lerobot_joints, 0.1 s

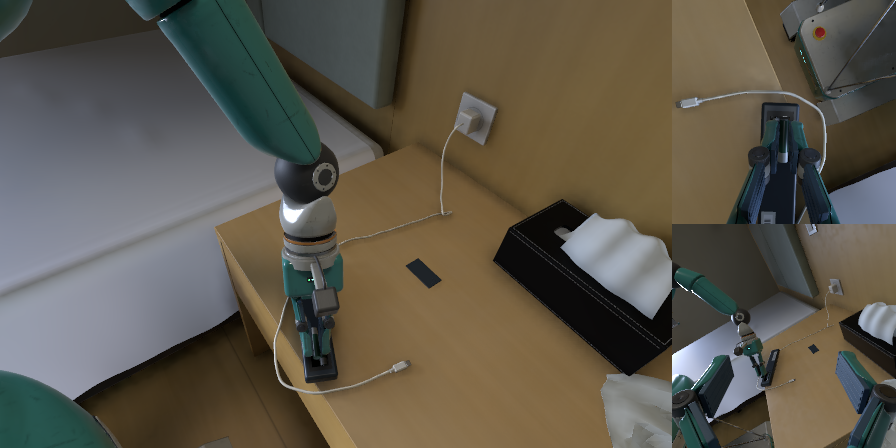R joints 31 50 71 61 91 75, 579 -258 844, 23 97 -8, 88 -24 -41, 96. L joints 5 55 105 0 32 62, 441 123 583, -20 -35 -91, -91 42 3, 9. Torso joints 375. Camera 316 -91 1058, 41 57 -71, 82 -57 2
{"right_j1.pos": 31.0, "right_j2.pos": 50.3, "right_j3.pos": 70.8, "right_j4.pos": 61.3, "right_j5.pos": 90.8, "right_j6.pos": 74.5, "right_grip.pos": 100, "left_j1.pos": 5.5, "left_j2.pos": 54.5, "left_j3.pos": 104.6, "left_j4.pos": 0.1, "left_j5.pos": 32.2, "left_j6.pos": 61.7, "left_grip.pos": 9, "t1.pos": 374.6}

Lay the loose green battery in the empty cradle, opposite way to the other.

{"right_j1.pos": 31.0, "right_j2.pos": 50.3, "right_j3.pos": 70.8, "right_j4.pos": 61.3, "right_j5.pos": 90.8, "right_j6.pos": 74.5, "right_grip.pos": 100, "left_j1.pos": 5.7, "left_j2.pos": 54.8, "left_j3.pos": 104.8, "left_j4.pos": -0.2, "left_j5.pos": 32.1, "left_j6.pos": 61.3, "left_grip.pos": 7, "t1.pos": 374.7}
